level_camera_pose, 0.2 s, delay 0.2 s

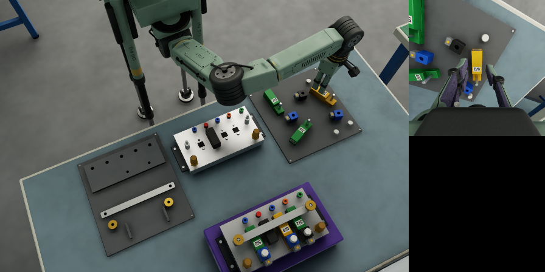R 379 1072 727, -1 100 0, 68 1 73, 38. Base. Camera 1149, -2 90 44, 100 2 0
R595768432499600500568501573038 B500500500

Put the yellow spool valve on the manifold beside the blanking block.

R595775431500600500568500573038
